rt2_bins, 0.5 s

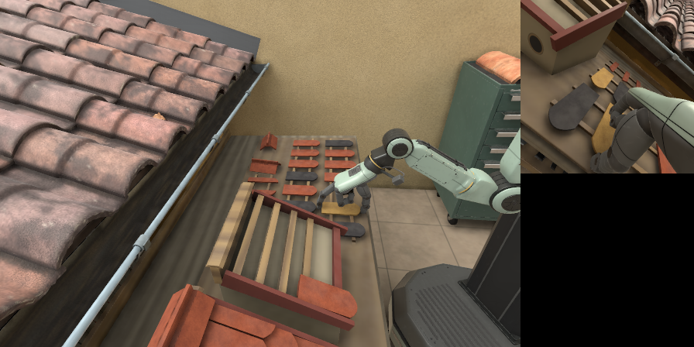R 512 -157 831, -1 0 -100, 94 -33 -1, 72, tips 18 7 148, 27 50 77, 4 146 147, -13 45 71. Base. Camera 862 491 1468, -10 -83 -55, -98 18 -10

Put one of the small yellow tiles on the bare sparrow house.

0 128 128 154 128 128 128 129 128 128 128 128 128 128 128 128 128 128 128 128 128 128 128
